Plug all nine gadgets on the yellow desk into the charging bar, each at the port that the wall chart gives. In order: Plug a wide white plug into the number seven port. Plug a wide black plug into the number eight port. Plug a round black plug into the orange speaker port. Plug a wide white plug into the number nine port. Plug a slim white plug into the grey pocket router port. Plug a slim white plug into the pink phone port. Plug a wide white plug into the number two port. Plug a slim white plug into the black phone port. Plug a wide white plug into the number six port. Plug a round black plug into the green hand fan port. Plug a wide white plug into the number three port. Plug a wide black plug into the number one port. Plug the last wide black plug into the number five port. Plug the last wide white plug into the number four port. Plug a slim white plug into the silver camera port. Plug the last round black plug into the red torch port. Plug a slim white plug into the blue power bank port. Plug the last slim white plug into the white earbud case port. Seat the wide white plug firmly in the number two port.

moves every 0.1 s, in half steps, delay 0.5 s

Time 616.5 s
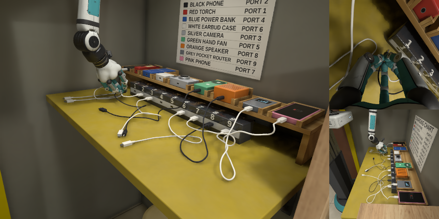C520 R456565487536579550564519425007t500488646i511496646m506508646r494511647l487494646e437414462

R490494485501468494500
R490494485501468494500
R491494487500470496500
R491492487500470496500t500505497i494502496m496495496r504492495l506504496
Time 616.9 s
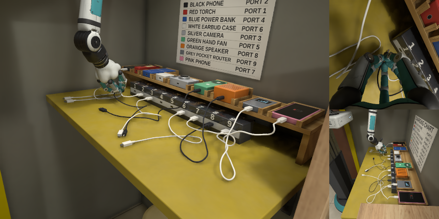C520 R454564485528578556578516439007t500488646i511496646m506508646r494511647l487494646e443414459

R489494487503468494500t500504498i495502497m496495497r504493496l505503497
R489494487503468494500
R490494485500470496500
R492496485500470496500
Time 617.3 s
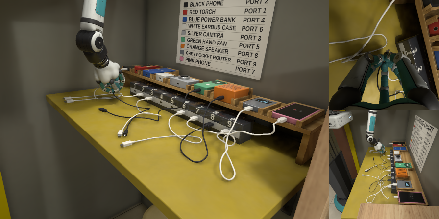C520 R451563483517578561591512459007t500488646i511496646m506508646r494511647l487494646e449413455

R492498485503470494500
R490500485503472492500
R490502483503474492500
R490502483503474492500
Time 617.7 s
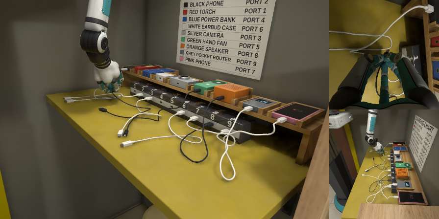C520 R449562480506577564598508482007t500488646i511496646m507508646r494511647l487494646e455413450

R492502481503474490500
R492502481503474490500
R492504483503474492500
R492504483505474493500
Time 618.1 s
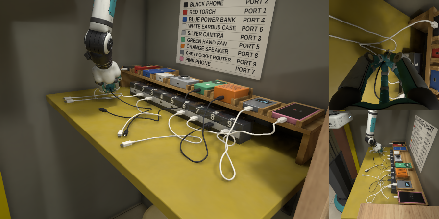C520 R446562478495576565600503504007t500488646i511496646m507508646r494511647l487494646e460414446

R492502483505474493500
R490502481505474493500
R490504481507474493500
R492504483507474493500
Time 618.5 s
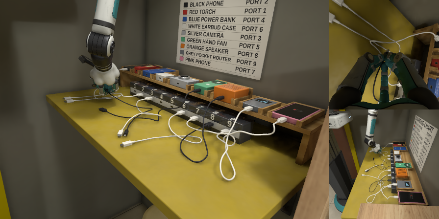C520 R444563474488575565597495524007t500488646i511496646m506508646r494511647l487494646e463415442

R492502483507474493500
R492502483509474495500
R490504481509474495500
R492506483509474495500
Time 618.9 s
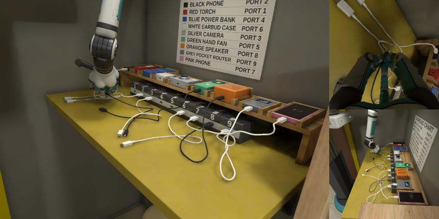C520 R442564471479573565590488542007t500488646i511496646m506508646r494511647l487494646e467418438

R492508485509476495500
R493514487509480495500
R495516491507484495500
R495514493506490497500
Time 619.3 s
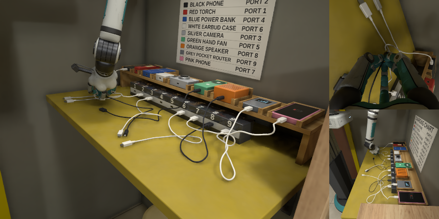C520 R440565467470571564579481558007t500488646i511496646m506508646r494511647l487494646e471420434

R496510496504494498500r503493496
Rt500502498i497501498m498498498r502495497l503503498
R500496498t500500499i500501500m500501500r500498499l501502500
R498494496t500494500i505499501m504506501r496503500l496500501
